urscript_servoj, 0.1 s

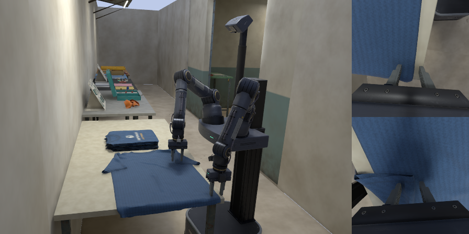R joints -31 72 3 88 -34 37 -13, 422 86 27, 0 0 -100, 97 -24 0, 44. L joints 46 44 1 96 -30 26 -116, 378 490 14, 5 -1 -100, -99 10 -5, 42. Torso joints 591. Base. Camera 1030 1533 706, -36 -90 -26, -93 37 4
servoj([-0.5412, 1.2498, 0.0570, 1.5282, -0.6008, 0.6470, -0.2294]) # right
rq_move(153) # right
servoj([0.8023, 0.7750, 0.0208, 1.6806, -0.5169, 0.4527, -2.0311]) # left
rq_move(157) # left
set_torso([0.591])
set_base([0.000, 0.000, 0.0000])

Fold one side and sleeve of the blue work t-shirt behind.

servoj([-0.5406, 1.2539, 0.0552, 1.5272, -0.6021, 0.6428, -0.2287]) # right
servoj([0.8021, 0.7759, 0.0207, 1.6799, -0.5169, 0.4533, -2.0312]) # left
